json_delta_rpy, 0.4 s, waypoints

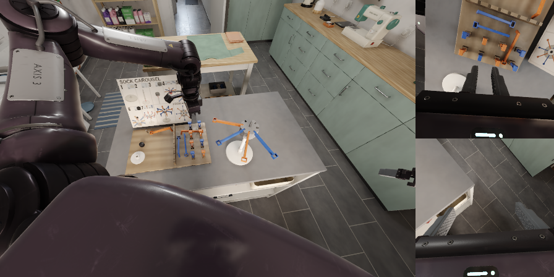R 431 -467 1224, 51 -23 -83, -12 -97 20, 110. L 495 249 1111, -5 -1 -100, 75 66 -5, 24. Base. Head 22 57. Camera 120 24 1610, 50 20 -84, 37 -93 0

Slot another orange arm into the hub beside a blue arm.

{"right": {"position": {"x": -0.4, "y": 1.4, "z": 0.3}, "rotation": {"roll": -0.1, "pitch": 0.0, "yaw": 0.0}}, "left": {"position": {"x": 5.2, "y": 130.5, "z": -84.4}, "rotation": {"roll": -6.9, "pitch": -7.4, "yaw": -7.4}}, "base": {"forward": -0.1, "left": 0.0, "turn_left": 0.0}, "head": {"pan": 0.2, "tilt": 0.0}}
